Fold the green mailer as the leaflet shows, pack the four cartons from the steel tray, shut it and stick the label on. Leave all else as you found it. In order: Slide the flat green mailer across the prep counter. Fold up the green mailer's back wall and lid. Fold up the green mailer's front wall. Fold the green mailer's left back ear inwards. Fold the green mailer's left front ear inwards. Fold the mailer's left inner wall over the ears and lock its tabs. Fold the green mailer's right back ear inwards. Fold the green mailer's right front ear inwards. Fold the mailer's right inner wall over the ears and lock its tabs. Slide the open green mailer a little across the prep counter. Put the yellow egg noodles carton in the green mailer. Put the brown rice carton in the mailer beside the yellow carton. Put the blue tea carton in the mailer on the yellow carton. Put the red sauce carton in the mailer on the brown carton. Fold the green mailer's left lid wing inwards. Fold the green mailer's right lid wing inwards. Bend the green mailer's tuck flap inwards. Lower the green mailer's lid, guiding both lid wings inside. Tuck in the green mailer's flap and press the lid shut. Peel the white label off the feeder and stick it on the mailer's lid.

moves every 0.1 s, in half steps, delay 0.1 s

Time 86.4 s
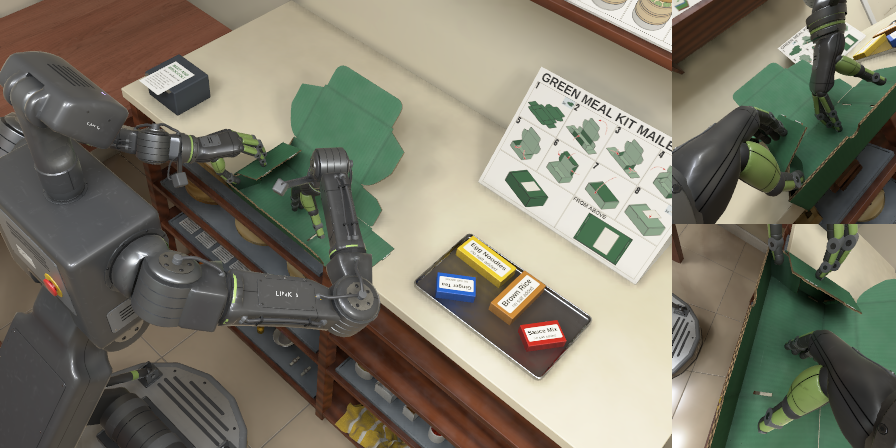C549 R499799511511597479455523586096t515488623i521606624m504607624r487607621l472604602e517762429 L464787536547586518419550469057t518487625i520415625m504413625r487411622l472409609e357776558

hold
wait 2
Lt498502500
Lt498504500i501498500m500499500l500499500
Lt497508500i501496500m500497500r500498500l500498499
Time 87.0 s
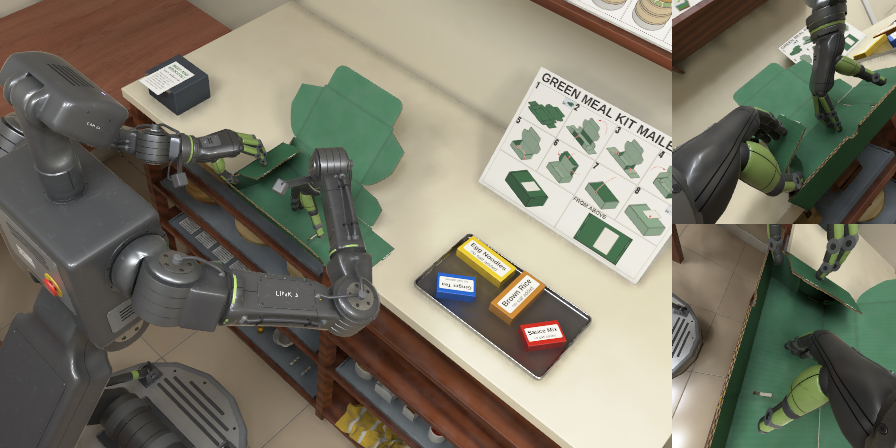C549 R499799511511597479455523586096t515488623i521606624m504606625r487607621l472604602e517762429 L464787536548586518420551469059t517488625i520415625m504413625r487411622l472409609e357777557

Lt498509499i501494500m500495500r500497500l500498499
Lt498509499l500498499
Rm500509499 Lt498508499i500497500
L499500501t497508499i500498500
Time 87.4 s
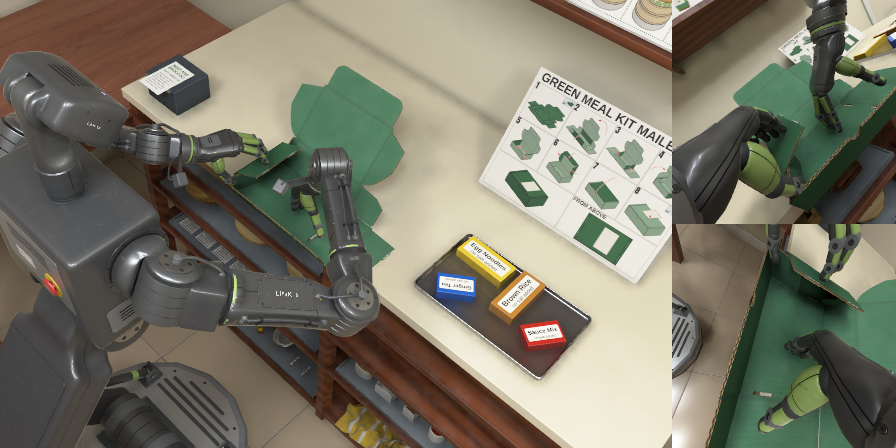C549 R499799511511597480455523586096t515488623i521606624m504606625r487607621l472604602e517762429 L464786536548586518420551469071t517494624i521409625m504409625r487408622l473410609e357777558

hold
L499502501498500504500t496507499
L498500504495498515500t496507499
Rm500509500 L498500504491496525500
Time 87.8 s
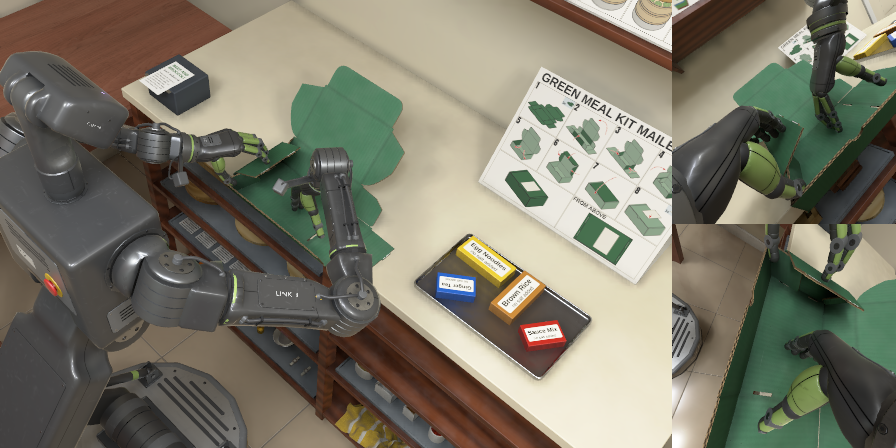C549 R499799511511597480455523586096t515488623i521606624m504606625r487607621l472604602e517762429 L464786536546587517419549468074t516496624i520407625m504408625r487408622l473410609e358777558

L498496504489496527500i501502501
L499492501489494527500t496506499
L499492501491494528500i501505501
Rm499508499 L497492500491494525500t496505500i500506501
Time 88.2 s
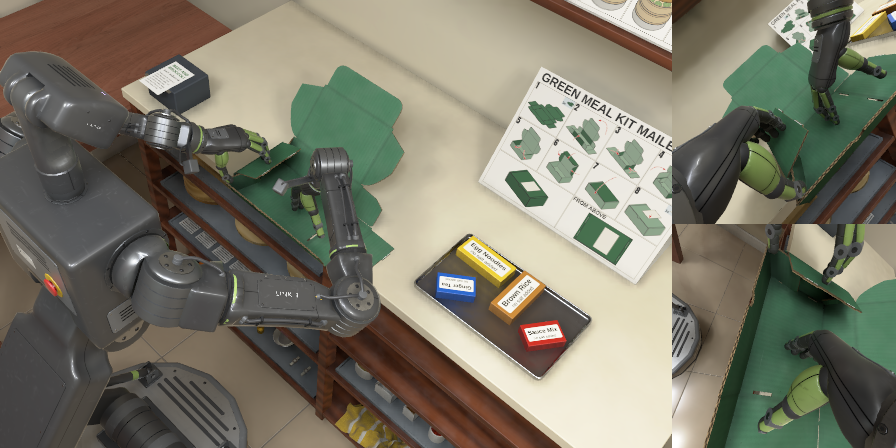C549 R499799511511597480455523586096t515488623i521606624m504607626r487607621l472604602e517761429 L464785536527596511413529460079t514500624i522405625m504408625r487408622l473410609e369772561

L494494497492496518500t500495501i499504501m500501500
L494496494497498511500t502486501i499506501m500503500
Rm499509498 L492498491t503478500i499510501m500505500
L490500490t503473498i500514501m500507500
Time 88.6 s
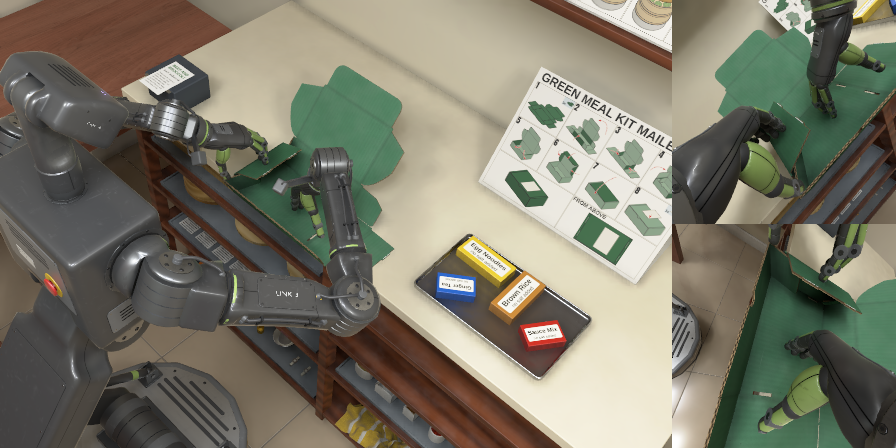C549 R499799511511597480455523586096t515488623i521606624m504606626r487607621l472604602e517761429 L462784535518598509412520458069t514493625i520407626m504410625r487408622l473410609e373770562

L490500490500500500500t500509499i501500499m500497500
L492500491m500495500
L494500494t499519500i501494498
hold
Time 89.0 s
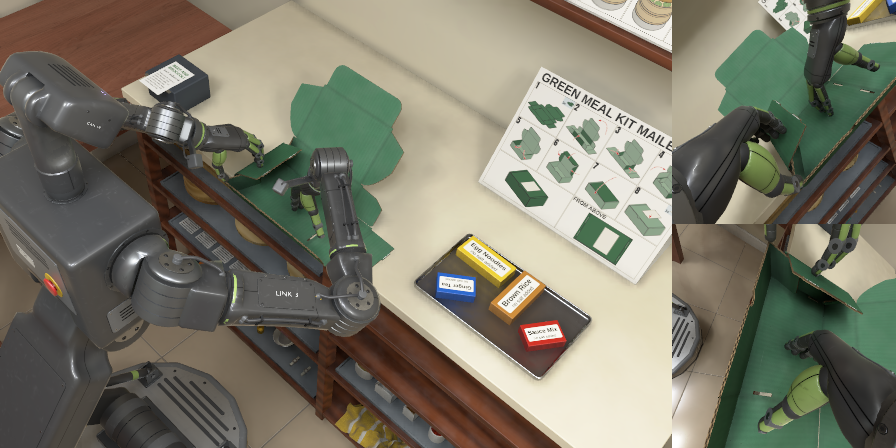C549 R499799511511597479455523586096t515488623i521606624m504606625r487607621l472604602e517762429 L460784533518598509412520457072t515496624i520409625m504409625r487408622l473409609e373770561

Li501498500
hold
L499500499502502496500
L494506497506502486500
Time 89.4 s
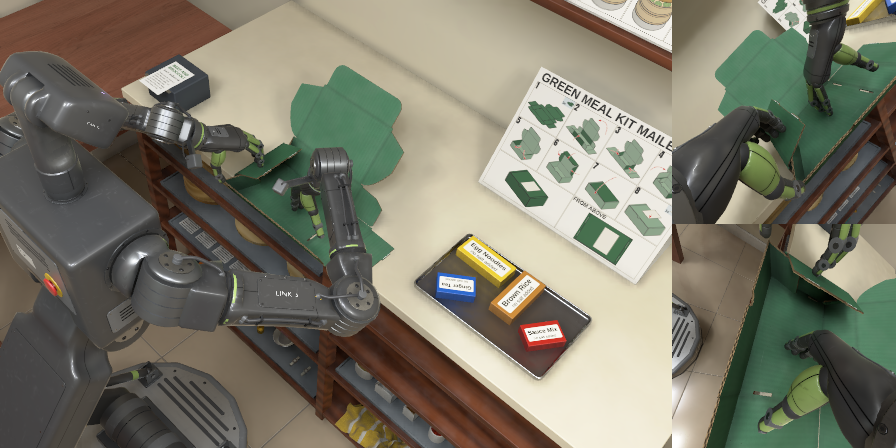C549 R499799511511597479455523586096t515488623i521606624m504607625r487607621l472604602e517762429 L460783533519598509412522458075t515497624i521407625m504409625r487408622l473409609e373770561

L492512494511500476500i501500500
L490514493512502469500i501502500
L492514494512504469500i501503501e440522486
L494514497513506471500
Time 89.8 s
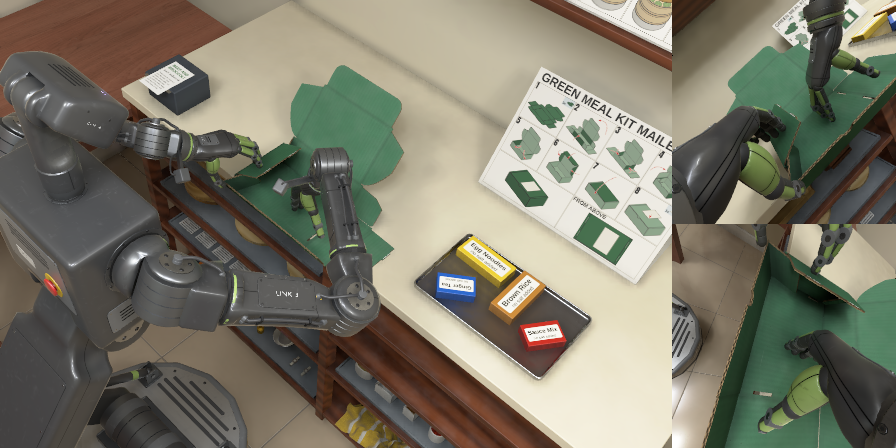C549 R499799511511597479455523586096t515488623i521606624m504606625r487607621l472604602e517762429 L460786532539591517418542462075t515498624i521406625m504408625r487408622l473409609e362776559

Rm499509500 L497514500512506475500i501503501
L504510504506504486500
L511504512502502496500i500504500
L515502516500502500500
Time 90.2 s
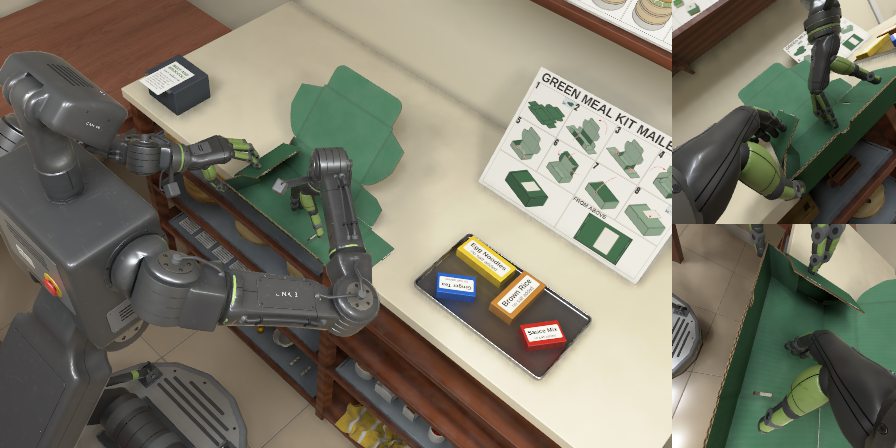C549 R499799511511597480455523586096t515488623i521606624m503606626r487607621l472604602e517761429 L461788533549584521422554467075t515499624i522409626m504408625r487408622l473409609e355778557

L517502517500502500500
L516502520
Rm501508498 L517502517500500503500t500496501
L514504514498498507500t500495501i500500501
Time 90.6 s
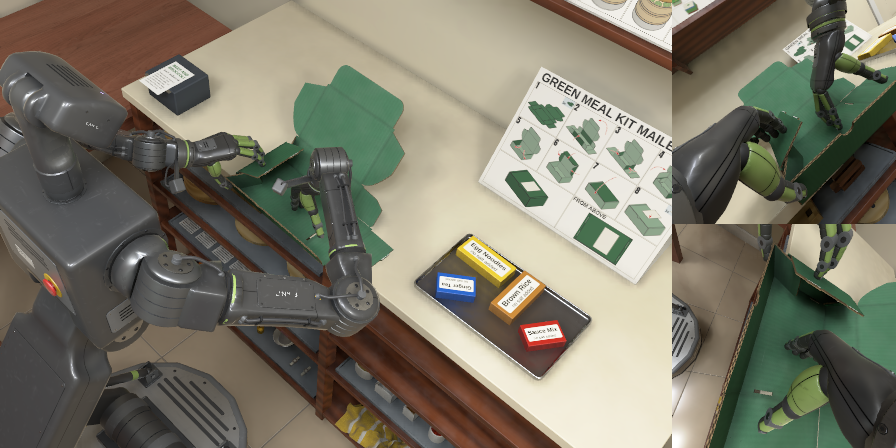C549 R499799511511597480455523586096t515488623i521606624m502608625r487607621l472604602e517761429 L463788536549585520422553467078t515502624i521410625m504408625r487408622l473409609e356777557

Rm503506499 L511506509497498508500t500493501
L508504506t500491501
Rm503504500 Lt500491501
Rm504504500 Lt500490501
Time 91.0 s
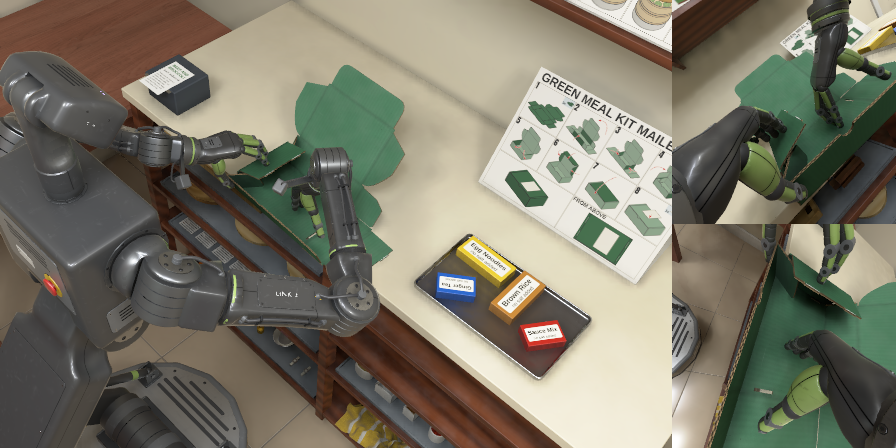C549 R499799511511597480456523587096t515488623i521606624m502609625r487607621l472604602e517761429 L464788537546587519420550466079t515502624i521409626m504408625r487408622l473409608e358776558

Rm504503500 L503502503t500489501
Lt500489501i500501499
Rm504502501 Lt500488501
hold
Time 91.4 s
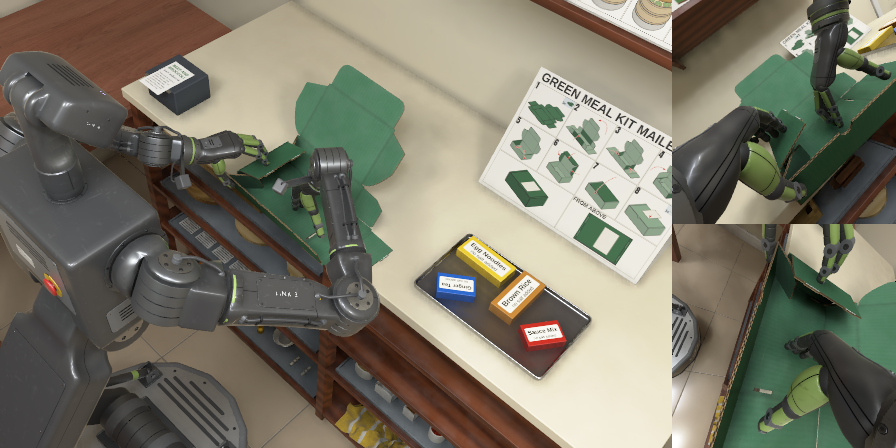C549 R499799512511597480456523587096t515488623i521606624m503609624r487607621l472604602e517762429 L464789537546587519420550466077t515500624i521408625m504408625r487408622l473409608e358776558

Rm504501501 Lt500488501i499501500
hold
Rm505501501
Rm505500501 Lt500489500
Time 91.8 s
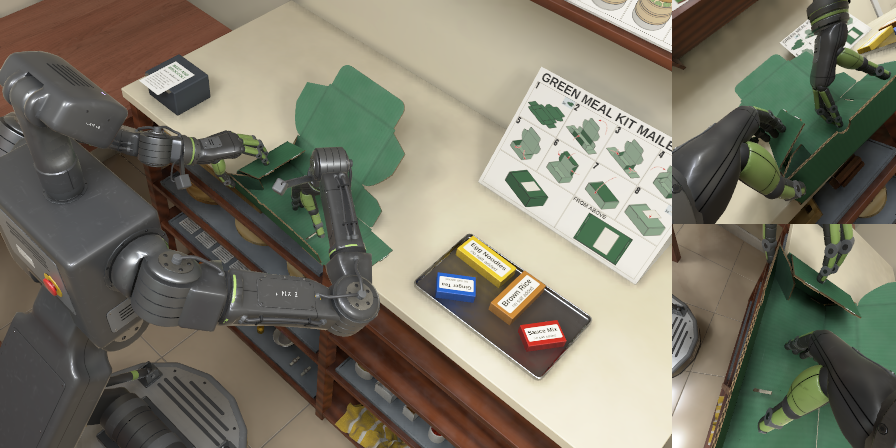C549 R499799512511597480456523587096t515488623i521606624m503609625r487607621l472604602e517761429 L464789537546587519420550466075t514498625i520408625m504408625r487408622l473408608e358776558

Li500502500
Rm504500501 Lt501490500i501502501
Rm504499501 Li501502501
hold
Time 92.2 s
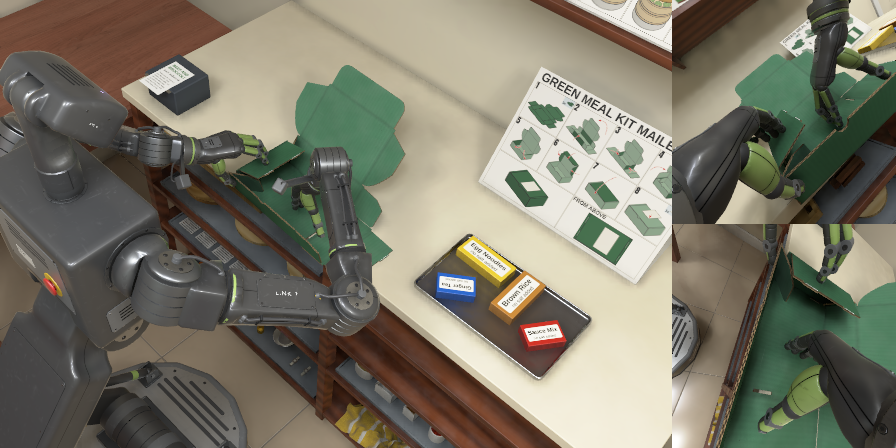C549 R499799512511597480456523587096t515488623i521606624m504608625r487607621l472604602e517762429 L464789537546587519420550466072t515496624i520409625m504408625r487408622l473408608e358776558

hold
Rm503499501 Lt501493500
Li501501500
Rm503498501 Lt501494500
Lt501494501i502501500
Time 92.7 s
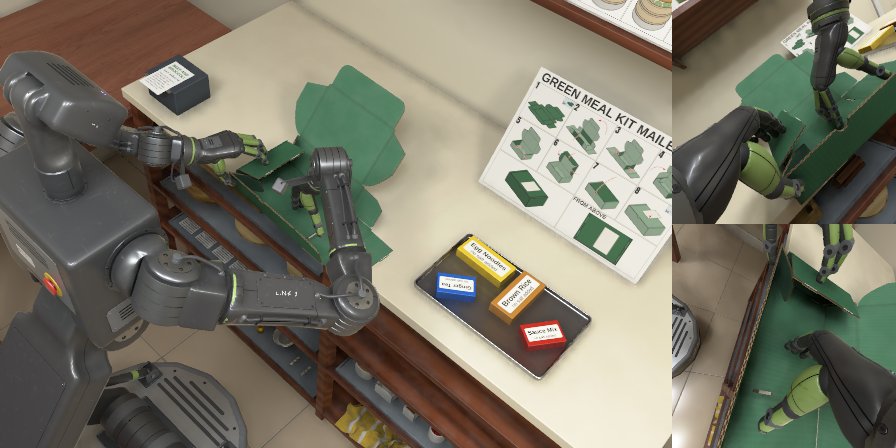C549 R499799512511597480456523587096t515488623i521606624m505608625r487607621l472604602e517762429 L464789537546587519420550466072t515496624i520409625m504408625r487408622l473408608e358776558

Lt501495501
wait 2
Rm502498502
Lt500495500i501500500
Rm502497502
Lt500496500
hold
L500498497501500499500
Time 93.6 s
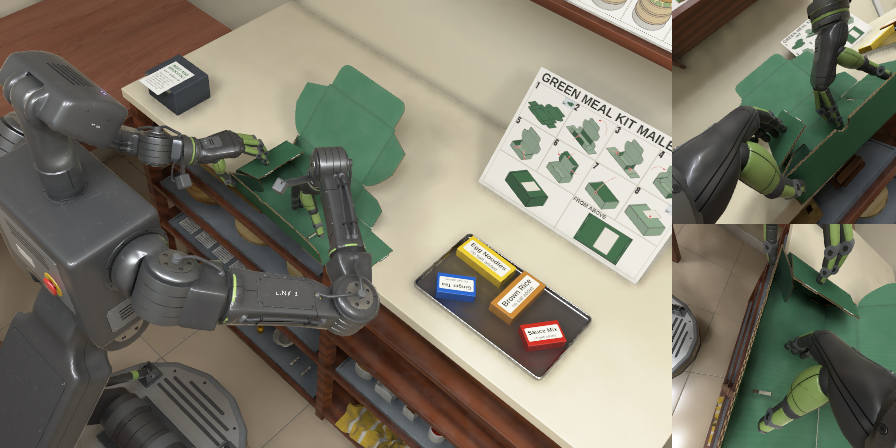C549 R499799512511597480456523587096t515488623i521606624m504607625r487607621l472604602e517762429 L464789537546587519420550466073t515497624i522409625m504408625r487408622l473408608e358776558

R497516491 L492496494503500494500i500500501
Rm502497501 L487496493503500492500t500497500
R497518491 L486496494503496492500
L490496498503492494500i500503500
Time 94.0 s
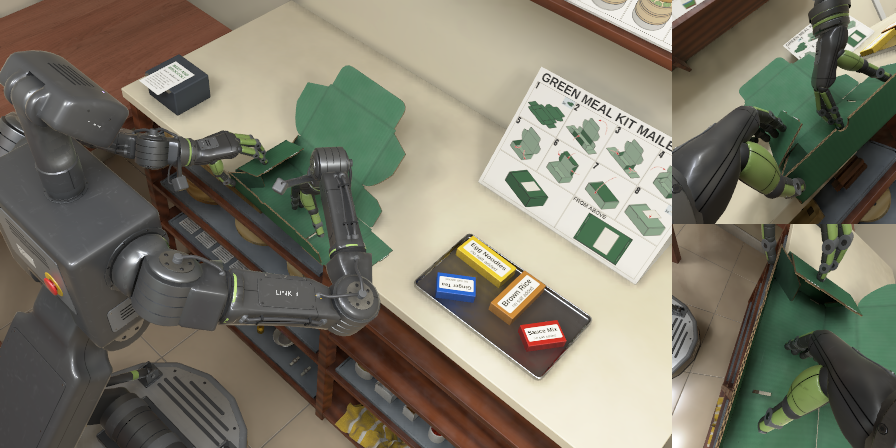C549 R499799512511597480456523587096t515488623i521606624m504606625r487607621l472604602e517762429 L462788537550584521423554466072t515494625i521406626m504408625r487408622l473408608e355778557

R499516490 L493498501503488497500t500502500i500504500
L496498504501484499500t500503500i500504500e516510496
L498498507500486500500t500503500i500504500
L503498509500490503500
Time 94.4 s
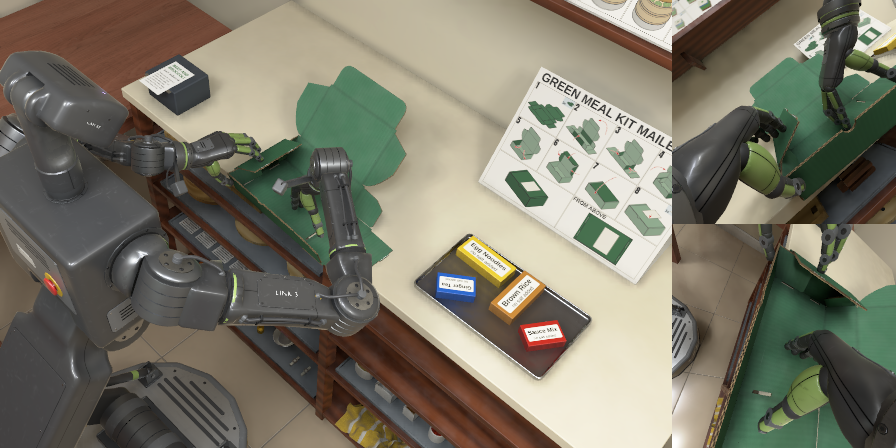C549 R499799512511597481456522587096t515488623i521606624m504606625r487607621l472604602e517762429 L461788537550583526427556461072t515495625i521408626m504408625r487408622l473408608e356780555

L507500510i500503500
L510502510
Rm502497502 L511502509499500501500t499500500
L512500510i500501500
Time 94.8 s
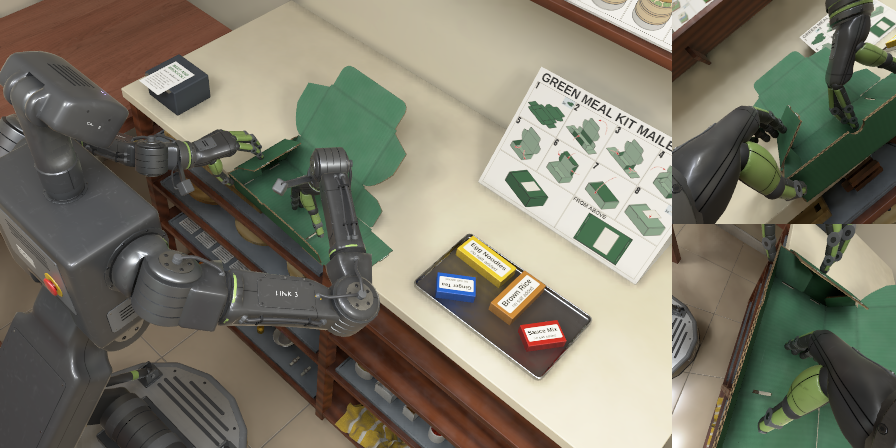C549 R499799512511597480456522587096t515488623i521606624m504607625r487607621l472604602e517762429 L462788540548583528429555457075t516500624i521410625m504408625r487408622l473408608e358780556

L512502510500500503500t498497500
L511504509i500499500
Lt498495500
Rm502497502 L504502502t498494501
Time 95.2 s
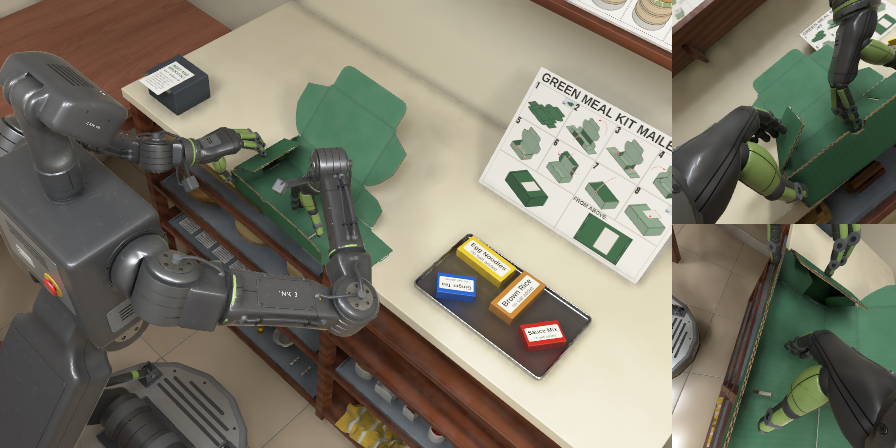C549 R499799512511597480456523587096t515488623i521606624m504607625r487607621l472604602e517762429 L464788541547584528428554456077t516501624i520410625m504408625r487408622l473408608e360779556

Lt498494501
Lt498493501
L501502501500496500500i501499500
L500502503500488500500t498493500i502499500
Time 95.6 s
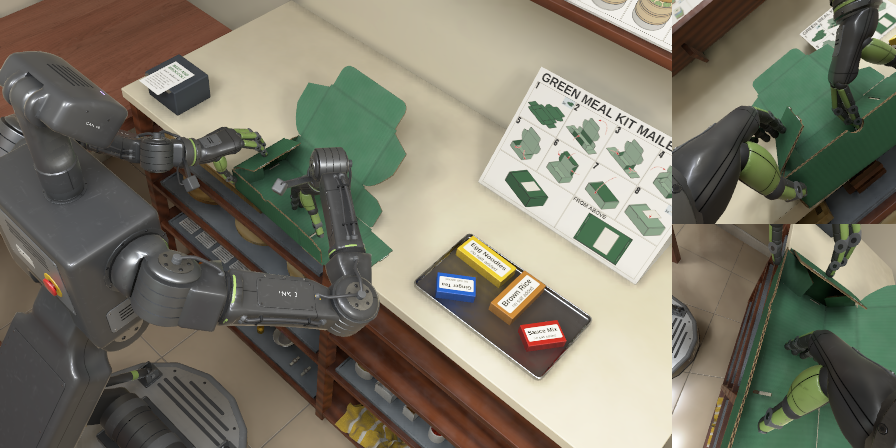C549 R499799512511597480456522587096t515488623i521606624m504607625r487607621l472604602e517762429 L464788541546584528428554456076t516500624i520409625m504408625r487408622l473408608e360780556

L500502503501484501500
L500500503501488501500t498494500
Rm503497502 L501500504500492500500
hold
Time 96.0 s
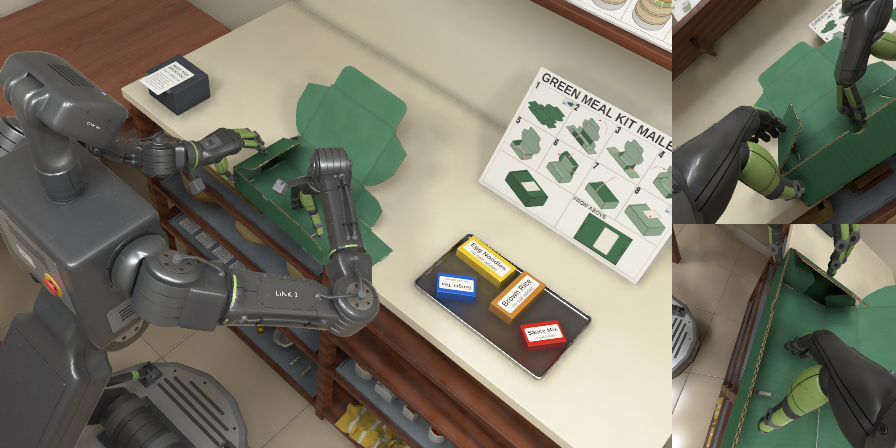C549 R499799512511597481456522587096t515488623i521606624m504607625r487607621l472604602e517762429 L463788542544584532433554450074t515497624i522408625m504408625r487408622l473408608e364782554

L501500501501506499500
L503498497506518494500t498496501i500502501
L500496494507524490500i500502501
Rm502497502 L500496492506528489500
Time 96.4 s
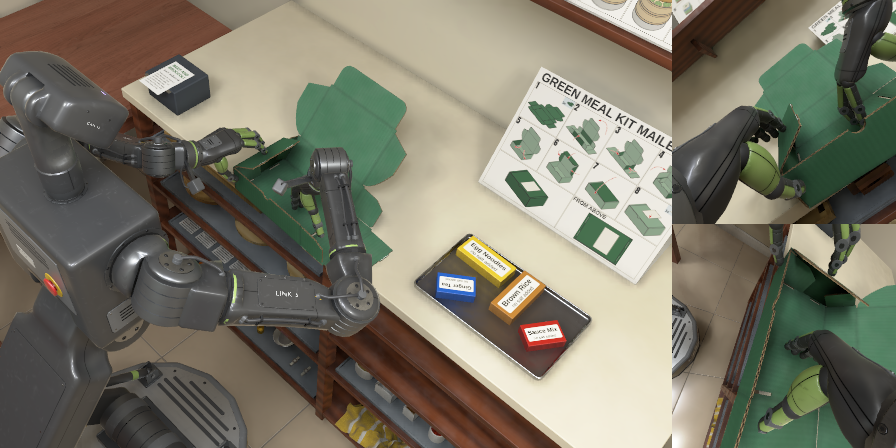C549 R499799512511597481456522587096t515488623i521606624m504606625r487607621l472604602e517762429 L464787542548582531431557455075t515498625i521407625m504408625r487408622l473408608e358781555

L500498492504526493500t498496500i500503500
L502500493501524499500
L506500494500522503500
L507502496498518507500
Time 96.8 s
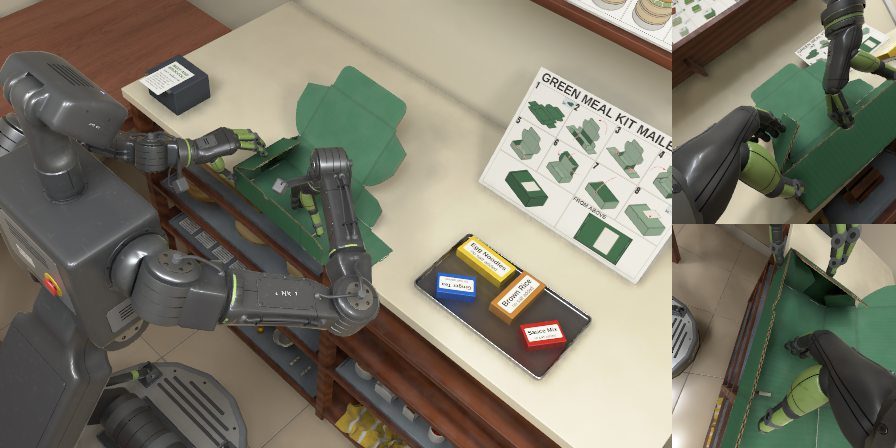C549 R499799512511597481456522587096t515488623i521606624m504606626r487607621l472604602e517762429 L464787540555580524427561468074t514497625i520408625m504408625r487408622l473408608e352777557

L504502496498512507500t499497500
L503502497498506504500i502502500
hold
Lt500497500
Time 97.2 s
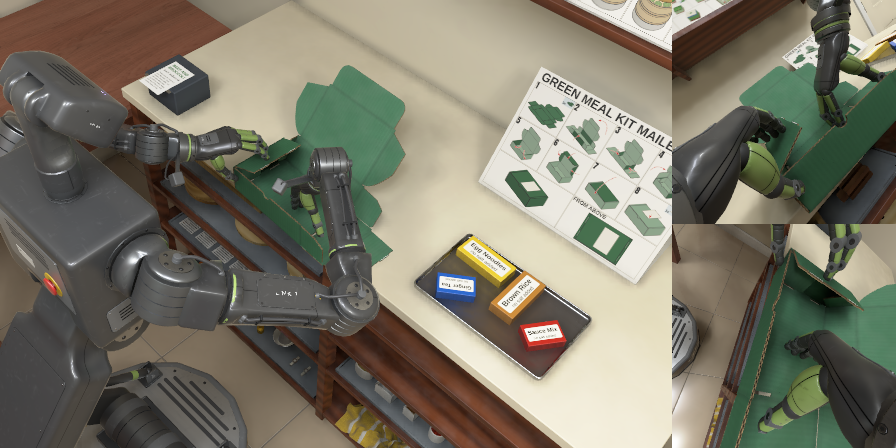C549 R499799512511597481456522587096t515488623i521606624m504606626r487607621l472604602e517762429 L464787540554582518423557474074t514497625i520409625m504408625r487408622l473408608e351773559

hold
R499508493m502498501 L501500499500500503500i502503501
R500496494i500498500r500498500 L503502500498496504500e511494506
R501466510494508500500t500511501i500488501m500487500r500487500l500492504 L504502499498496504500t500498500e514494506
R505428531503522503500i500485501m499488499 Le507498502
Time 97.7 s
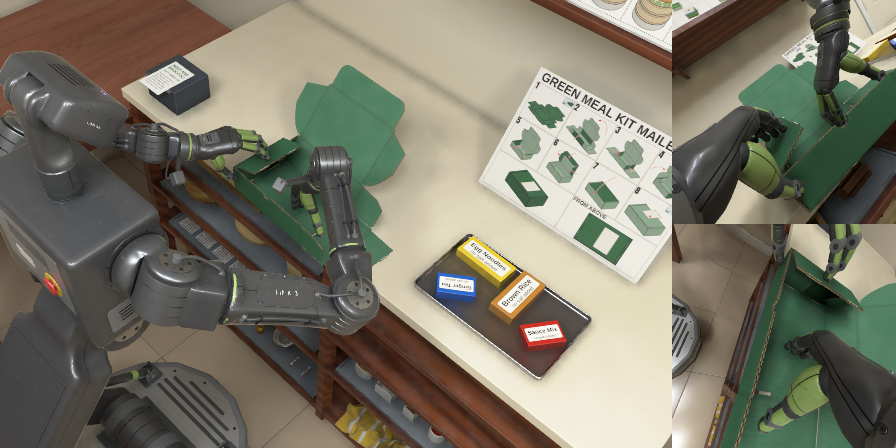C549 R499798512511597478456525586096t515489623i521604625m505604626r488605621l472604603e517760431 L465788540553583518422556472073t514496624i522409626m504408625r487408622l473408608e353772560

R509410541511532503500t500514501i500486501m499491499r500488500 Li499503500
R512416536514534503500t500512500i500494500m500489500r500489500l500495503
R513426531516534502500t500505500i500495500m500495500r500495500l501490503 L499500499
R516432529517534500500t500504500i500496500m500495500r500495500l501492503 Lt501500500
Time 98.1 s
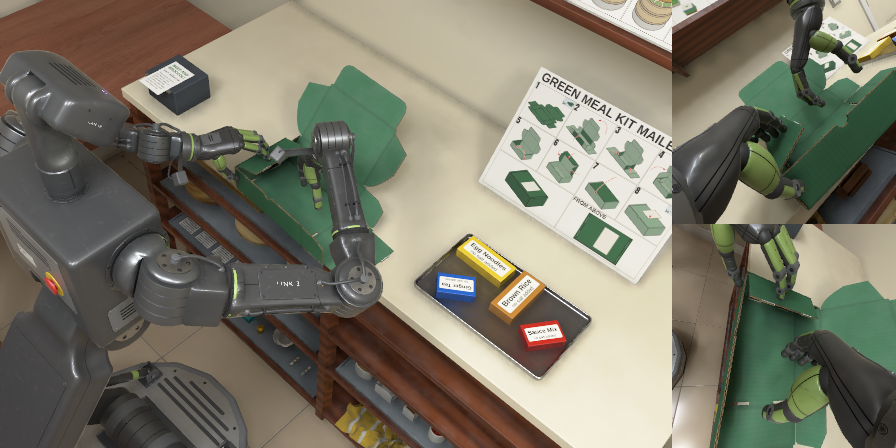C549 R501781520504599485477516596068t515506625i521589625m504589626r488588622l472595607e518754436 L465788540552583518422555471073t515496624i522409626m504408625r487408622l473408608e353772560

R516434526520534500500t500504500i500498500l500495501 Li499503500
R518436524520532500500t501517499i500492500m500495500
R519436526518532499500t500506500i500496500m500498500
R518434530518534499500t501517498i500490499m500493499
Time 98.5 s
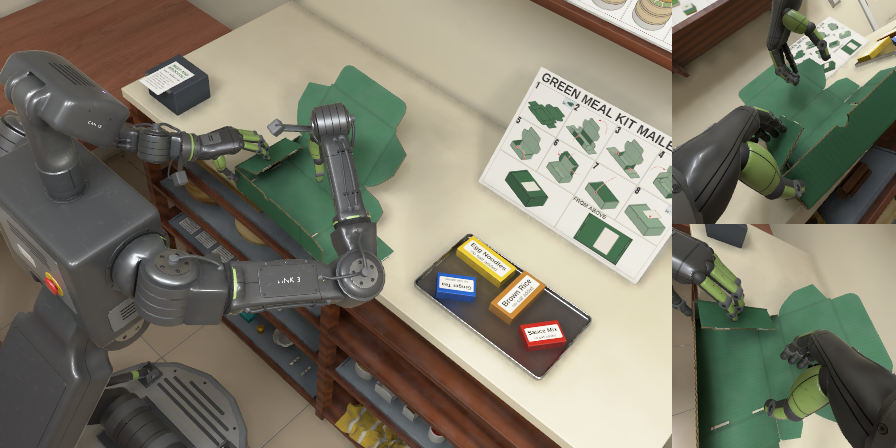C549 R505767527501600498502502600053t516516624i521582625m504585625r488585622l473584611e519750437 L465788540552583518422555472074t515497624i521409625m504408625r487408622l473408608e353772560

R522436535520532500500t499492500i500503500m499500500 Lt499500500i500502500
R529440542520532498500m500501500
R538444552520532495500
R545448562520532492500
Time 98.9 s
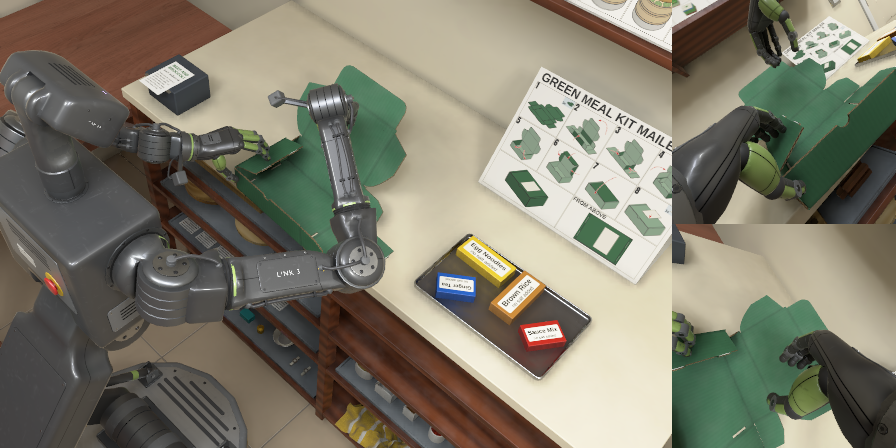C549 R510755535502599510523490597054t515514624i521582625m504583625r488585622l473583611e518746441 L465788540552583518422555471074t515498624i521409625m504408625r487408622l473408608e353772560

R549454566520530492500
R552458569520528492500e483476543
R558474569516524493500e481478543
R563492567511516495500e478482546
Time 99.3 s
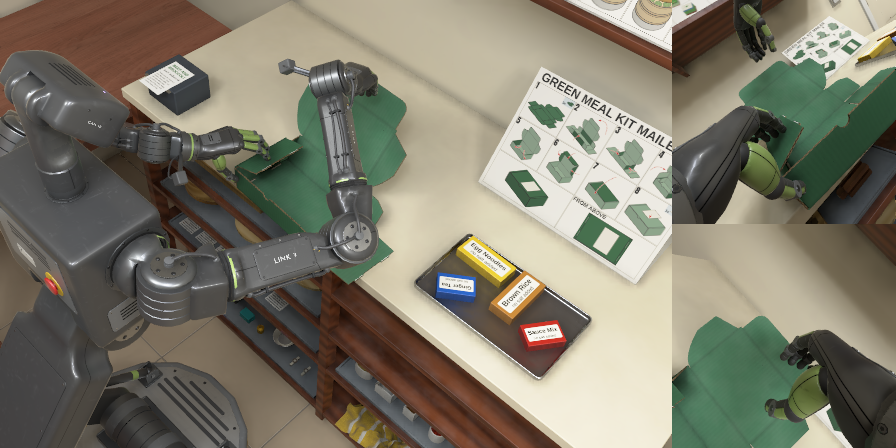C549 R522744552512596524545474585060t514510624i521584625m504584625r488585622l473583611e514740453 L465788540552583518422555471074t515498624i521409625m504408625r487408622l473408608e353773560

R566514564507508496500
R564532558503504497500 Li500502501
R548548542499502499500
R526558522497500500500
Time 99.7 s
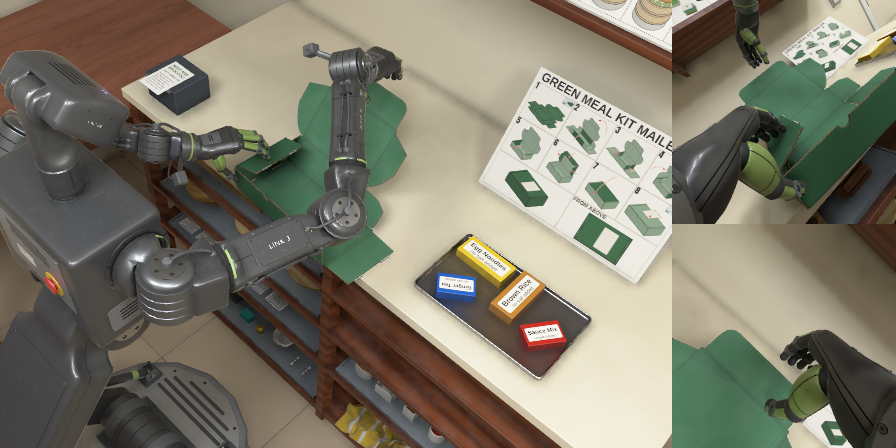C549 R535747564514596526550470581060t514510624i521584625m504584625r488585622l473583611e510738461 L465788540552583519422555471074t515498624i521409625m504408625r487408622l473408608e353772560

R504554499496498501500
R484536477496496501500
R470512462499494501500 Lt499499501
R461494457499496501500 L500500497
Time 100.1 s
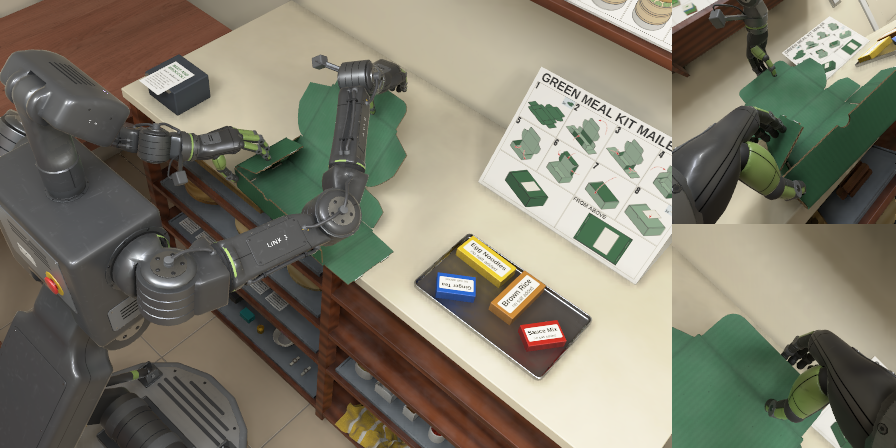C549 R536758565513596523549474583060t514510624i521584625m504584625r488585622l473583611e509742461 L465788540552583518422555471075t515498624i521408626m504408625r487408622l473408608e353772560

R457476455497498503500
R453464454496498501500e516490476 Li501502500
R447460451494498503500e516484476
R441460446e515484478
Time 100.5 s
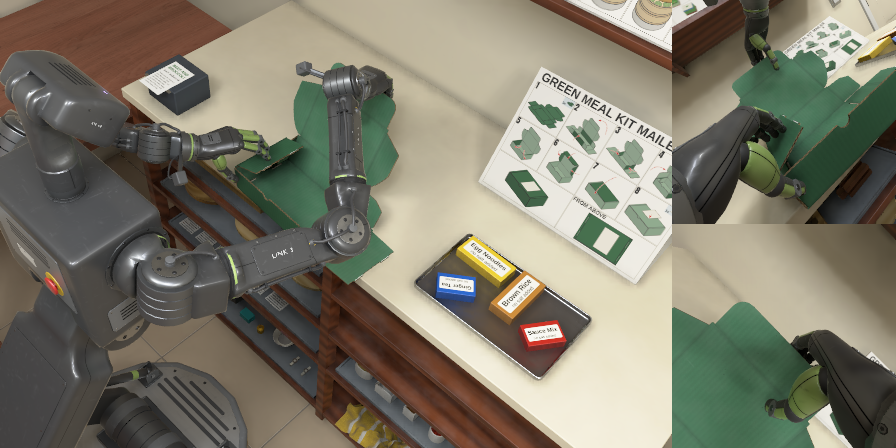C549 R527754556512597522548475584060t514510624i521585625m504584625r488585622l473583611e513744454 L465788540552583518422555471075t515498625i521408626m504408625r487408622l473408608e353772560

R441464443496500504500 Lt499499499
R442466445494500503500
R443476446494500503500
R446484449 Li500503499
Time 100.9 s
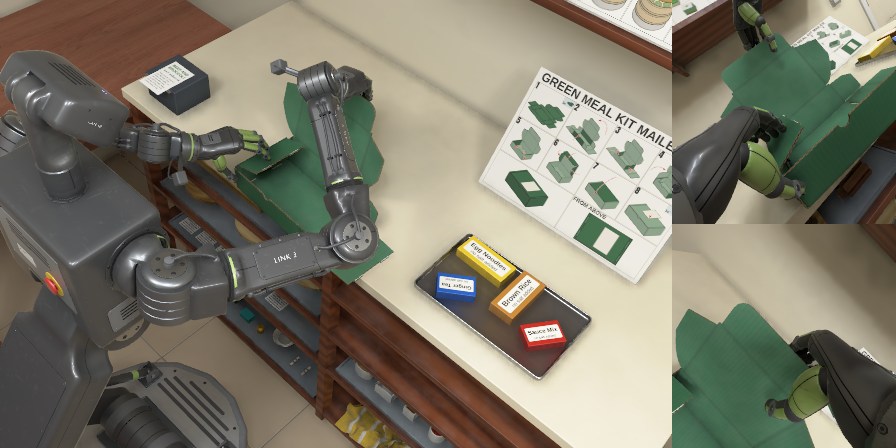C549 R513746543511598519548478585060t514510624i521584625m504584625r488585622l473583611e516742448 L465788540552583519422555471075t515498624i521408626m504408625r487408622l473408608e353773560

R447492451496500504500
R449494452
R450494453496498501500
R450494453496498501500 Lt500498500i500503501
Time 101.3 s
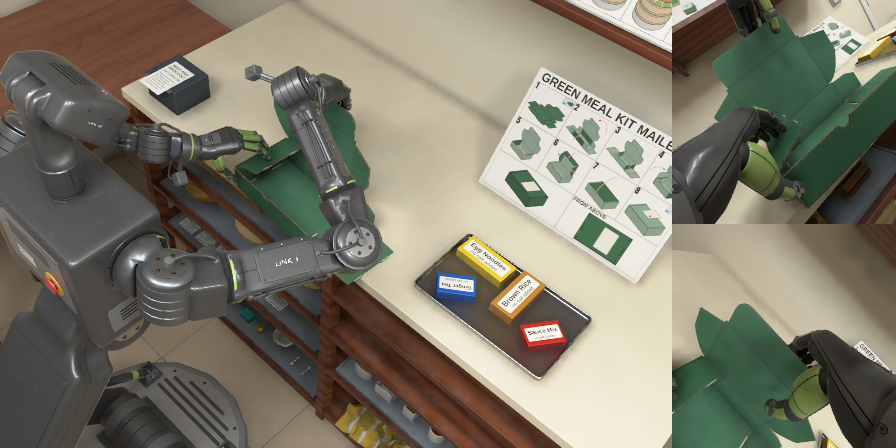C549 R502744533509598517548481585060t514510624i521585625m504584625r488585622l473583611e517742446 L465788540552583518422555471075t515498624i521409624m504408625r487408622l473408608e353773560

R464494465 L499498499501500501500
R482496484 Li500502501
hold
Lt500498501i500501501
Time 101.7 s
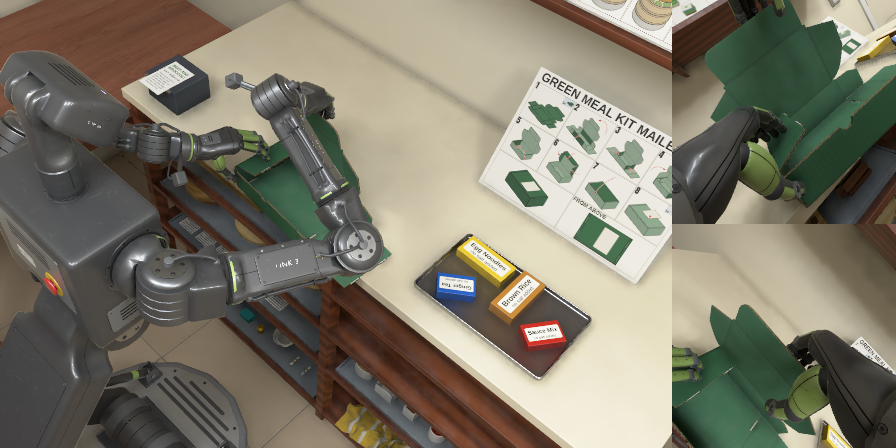C549 R496744527508598516548482586060t514510624i520585625m504584625r488585622l473583611e518742445 L465788540552583519422555472074t515498624i521410625m504408625r487408622l473408608e353772560

Ri501498500
L501504499499502501500i499500500
L504512499500506503500
Ri501498500 L506518500498508504500
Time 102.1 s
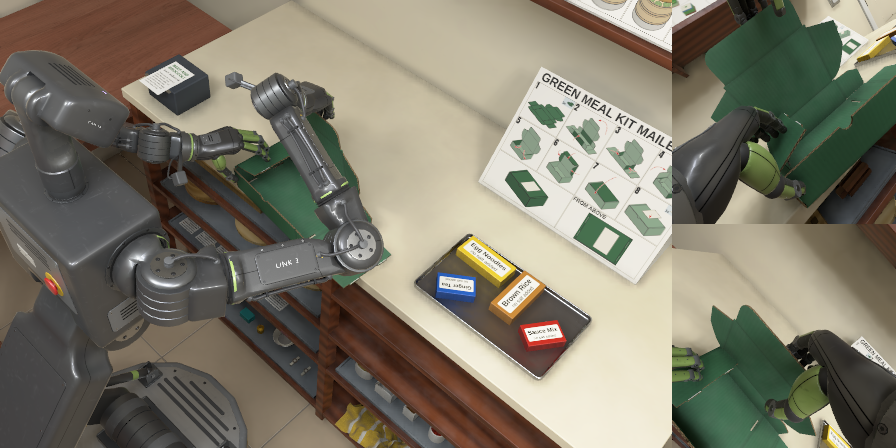C549 R496744527508598515548483586060t515509624i521585625m504584625r488585622l473583611e518742445 L465788540552584518421555472074t515498625i521409626m504408625r487408622l473408608e353772560

L504518502498508504500t501498500
Ri500498500 L503518500498506504500
L501518499498504504500
L501520499500502506500t500499500i501500500
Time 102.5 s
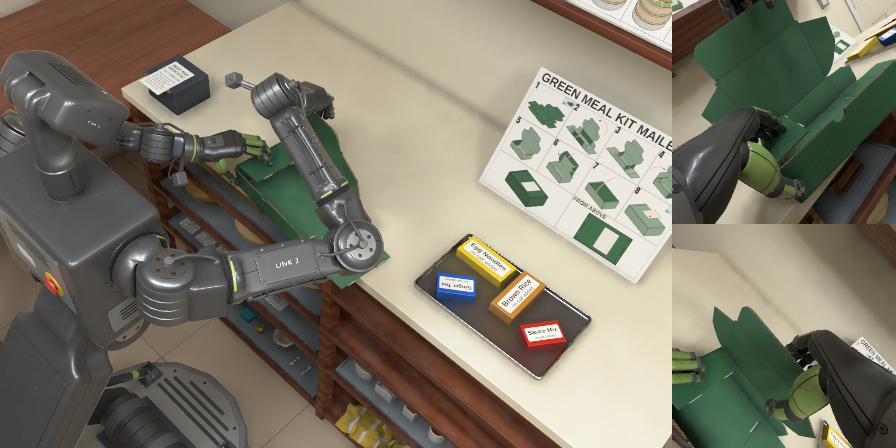C549 R496744527508598515548483586060t515509624i522585625m504584625r488585622l473583611e518742445 L466792540551585515419553476074t516497625i520409625m504407625r487408622l473408608e352771560

Ri500498500 L501520499498502507500m500502501
L501516499t499501500m500503501
hold
Ri500498500 Lr500504500
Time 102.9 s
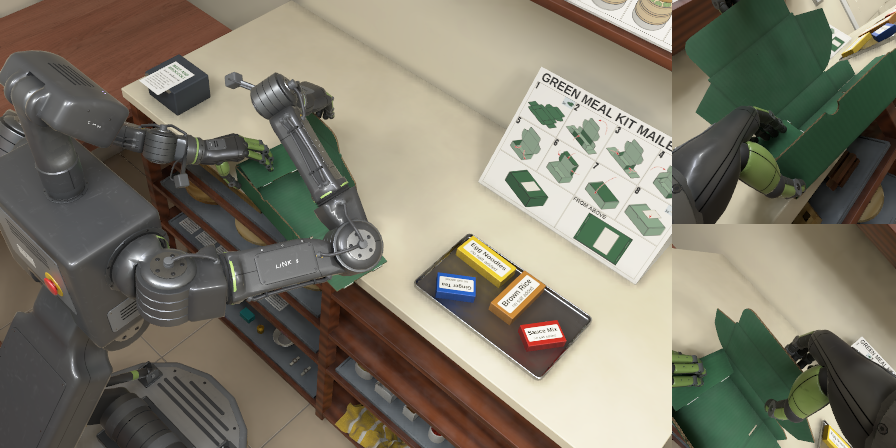C549 R496744527508598515548483586060t515509624i521584625m504584625r488585622l473583611e518742445 L466794540549586514417551477073t516496625i521409625m504407625r488405621l473408608e353772560

Lt500501500m500503500
Lm500504500r500505500
Lr500505501
Lr500506501
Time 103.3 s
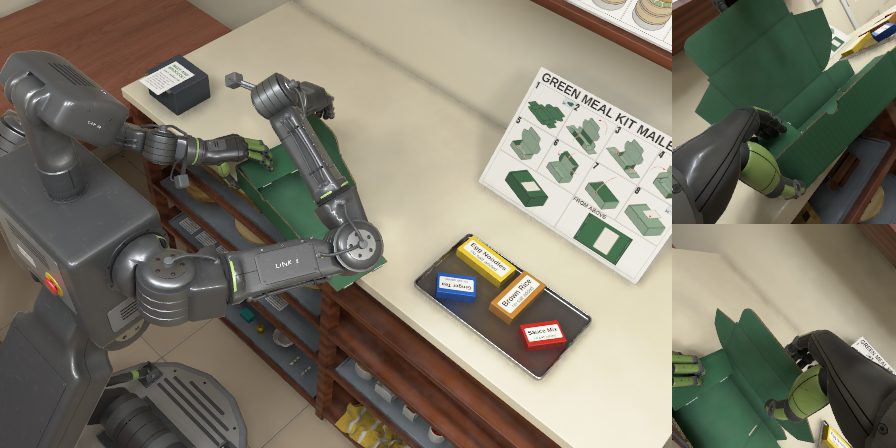C549 R496744527508598515548483586060t515509624i521584625m504584625r488585622l473583611e518742445 L466795540549586514417551478074t515498625i521409625m504408625r488406621l473408608e353772560

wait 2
L499508499m500504500r499507501
Ri500499500
L497506503497508511500r499507501
L494502508498518521500r500508501
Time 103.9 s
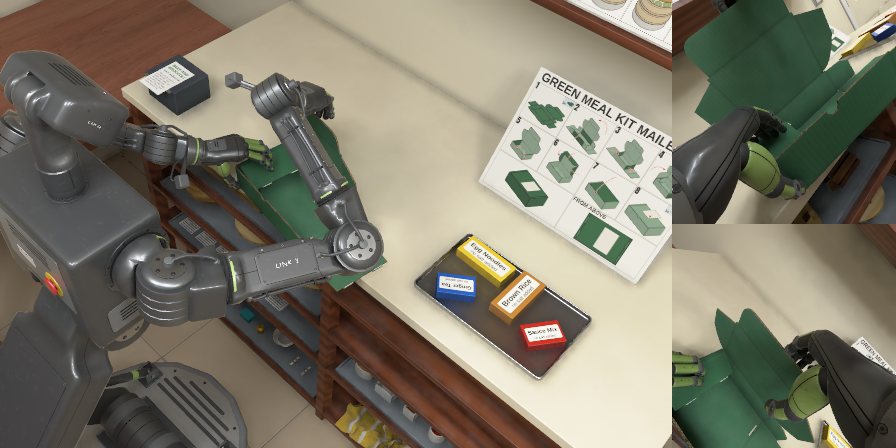C549 R496744527508598516548483586060t515509624i521584625m504584625r488585622l473583611e518742445 L466795540549586514417551478074t515498625i521409625m504409625r487406621l473408608e353772560

L491498511498524527500
L493498513496528528500
L491498514495528530500m500501500r500507501
L490496512496528531500
